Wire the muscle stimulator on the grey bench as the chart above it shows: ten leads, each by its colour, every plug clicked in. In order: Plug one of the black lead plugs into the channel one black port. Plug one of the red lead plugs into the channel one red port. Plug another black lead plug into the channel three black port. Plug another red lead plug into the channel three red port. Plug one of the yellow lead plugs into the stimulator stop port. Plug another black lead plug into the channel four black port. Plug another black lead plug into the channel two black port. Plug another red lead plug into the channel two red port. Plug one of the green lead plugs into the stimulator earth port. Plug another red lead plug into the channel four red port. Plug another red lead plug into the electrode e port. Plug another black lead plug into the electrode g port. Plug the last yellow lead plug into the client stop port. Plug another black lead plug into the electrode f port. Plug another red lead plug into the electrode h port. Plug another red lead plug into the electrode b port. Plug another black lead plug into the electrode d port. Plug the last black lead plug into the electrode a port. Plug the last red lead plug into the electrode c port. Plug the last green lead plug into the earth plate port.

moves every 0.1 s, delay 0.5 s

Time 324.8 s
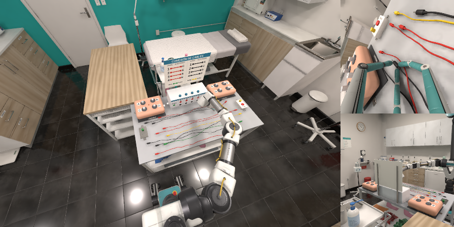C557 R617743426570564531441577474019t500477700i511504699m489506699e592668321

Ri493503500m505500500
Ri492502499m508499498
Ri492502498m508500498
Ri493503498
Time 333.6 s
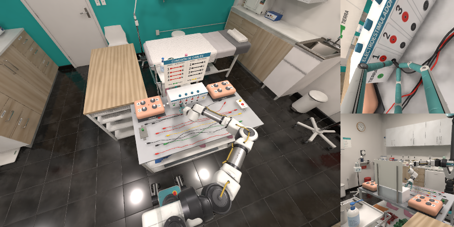C557 R524737420476561576518579442018t500477700i508507700m493509701e607665311

R496495511m503493499
hold
Ri497495499
Ri498494499
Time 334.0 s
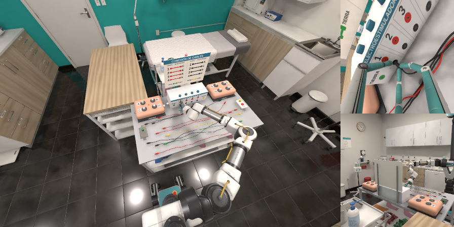C557 R523736422477561575518579442021t500477700i508511700m493512701e606664312

hold
hold
hold
hold
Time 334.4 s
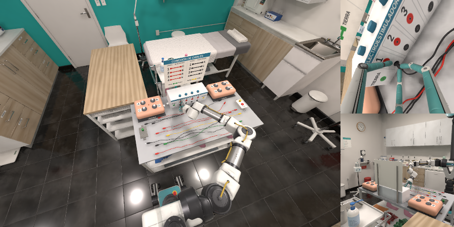C557 R523735423477562575518579441023t500477700i508512700m492514701e605664313

hold
hold
R497498505i498496500m502494500
R498499504i500499500m501499500
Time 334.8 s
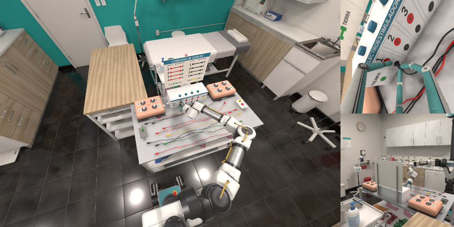C557 R523735423477562575518579441024t500478700i508513700m492514701e605664313

R499500501t500499500i501500500m499500500
R500501497t500498500i501500500m498500500
R501501493t500497500i502500500m498500500
R503500489t500497500i502500500m498500500
R505495485t500499500i502501500e511495491
